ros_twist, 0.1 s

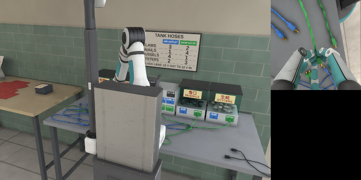R 343 255 83, 1 0 -100, -25 97 0, 13, tips 0 -11 145, 13 -2 146, 12 12 146, -12 8 146, -6 -2 143. Base. Camera -824 -307 751, 88 34 -34, 37 -93 2

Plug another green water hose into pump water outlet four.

twist: {linear: {x: 0.087, y: -0.094, z: 0.216}, angular: {x: 0.01, y: -0.01, z: -0.76}}
gripper: {position: 0.000}
thumb: {thumb_x: 0.000, thumb_y: 0.010, thumb_z: -0.005}
index: {index_x: -0.015, index_y: 0.005, index_z: -0.015}
middle: {middle_x: -0.010, middle_y: -0.015, middle_z: -0.014}
ring: {ring_x: 0.010, ring_y: -0.015, ring_z: -0.015}
little: {little_x: 0.016, little_y: 0.000, little_z: -0.015}
cmd_vel: {linear: {x: 0.000, y: 0.000}, angular: {z: 0.00}}
